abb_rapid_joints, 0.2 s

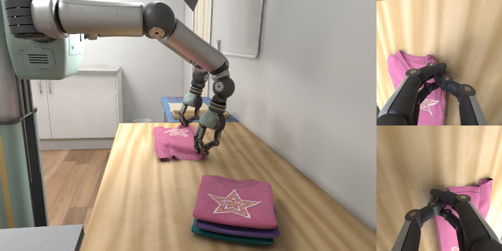R joints 94 9 -131 57 -67 36 -41, 592 -163 36, -26 0 -97, -97 0 26, 0, tips 0 4 140, 23 -7 140, 0 16 149, -23 -3 142. L joints 96 17 -131 66 -66 32 -42, 575 212 36, -26 0 -97, 97 0 -26, 0, tips 0 0 140, 23 4 140, 0 -16 148, -23 -4 145. Torso joints 742. Base. Camera 402 -1136 398, 13 96 -27, 99 -13 3
T_ROB_R: MoveAbsJ [94.3,9.2,-131.2,57.4,-66.7,35.8,-41.2], vmax, fine, tool0;
T_ROB_R: g_MoveTo 0.0;
T_ROB_R: Set_thumb [0.0,3.5,139.5];
T_ROB_R: Set_index [23.0,-7.5,139.8];
T_ROB_R: Set_middle [0.0,15.6,149.0];
T_ROB_R: Set_ring [-23.0,-3.4,142.4];
T_ROB_L: MoveAbsJ [96.0,17.5,-130.5,65.7,-66.3,31.7,-42.2], vmax, fine, tool0;
T_ROB_L: g_MoveTo 0.0;
T_ROB_L: Set_thumb [0.0,0.1,140.2];
T_ROB_L: Set_index [23.0,4.5,140.5];
T_ROB_L: Set_middle [0.0,-16.0,148.3];
T_ROB_L: Set_ring [-23.0,-3.5,144.7];
Set_torso [742.5];
Set_base [0.0,0.0,0.0];

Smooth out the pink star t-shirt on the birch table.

T_ROB_R: MoveAbsJ [93.4,7.7,-132.4,54.2,-66.5,37.2,-42.3], vmax, fine, tool0;
T_ROB_R: Set_thumb [0.0,17.8,129.6];
T_ROB_R: Set_index [23.0,-7.8,139.6];
T_ROB_R: Set_middle [0.0,-9.3,138.7];
T_ROB_R: Set_ring [-23.0,-8.7,139.6];
T_ROB_L: MoveAbsJ [95.1,16.0,-131.3,62.6,-66.1,32.9,-43.3], vmax, fine, tool0;
T_ROB_L: Set_thumb [0.0,-16.0,129.2];
T_ROB_L: Set_index [23.0,4.6,140.5];
T_ROB_L: Set_middle [0.0,5.7,139.6];
T_ROB_L: Set_ring [-23.0,5.4,140.0];
Set_base [-0.1,0.0,0.0];
